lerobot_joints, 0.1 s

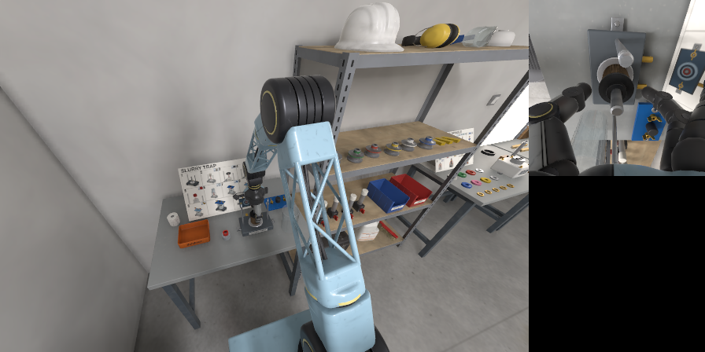R joints -4 31 0 112 0 34 3, 672 38 911, 3 0 -100, 100 1 3, 78, tips 0 -52 176, 30 124 157, 0 50 178, -30 125 157. Torso joints 492. Camera 23 179 1656, 76 -22 -61, -28 -96 0
{"j1.pos": -3.8, "j2.pos": 31.5, "j3.pos": -0.2, "j4.pos": 112.4, "j5.pos": 0.0, "j6.pos": 34.3, "j7.pos": 3.1, "grip.pos": 51, "thumb_x.pos": 0.0, "thumb_y.pos": -52.1, "thumb_z.pos": 175.7, "index_x.pos": 30.3, "index_y.pos": 124.2, "index_z.pos": 157.2, "middle_x.pos": 0.0, "middle_y.pos": 49.7, "middle_z.pos": 177.9, "ring_x.pos": -30.3, "ring_y.pos": 124.5, "ring_z.pos": 157.1, "t1.pos": 491.8}

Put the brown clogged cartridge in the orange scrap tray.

{"j1.pos": -3.8, "j2.pos": 32.9, "j3.pos": -0.2, "j4.pos": 112.7, "j5.pos": 0.0, "j6.pos": 32.5, "j7.pos": 3.2, "grip.pos": 40, "thumb_x.pos": 0.0, "thumb_y.pos": -41.9, "thumb_z.pos": 175.7, "index_x.pos": 30.3, "index_y.pos": 123.4, "index_z.pos": 158.0, "middle_x.pos": 0.0, "middle_y.pos": 39.5, "middle_z.pos": 177.9, "ring_x.pos": -30.3, "ring_y.pos": 124.7, "ring_z.pos": 157.4, "t1.pos": 491.8}
